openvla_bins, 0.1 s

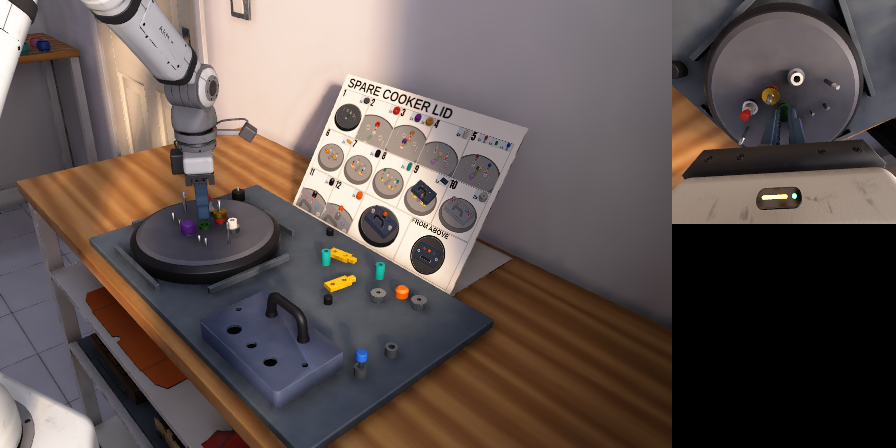R -237 -26 1005, -3 87 49, 23 48 -85, 11. Base. Camera 557, 3 -87 -48

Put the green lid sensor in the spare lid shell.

127 130 129 128 128 128 0 128 128 128
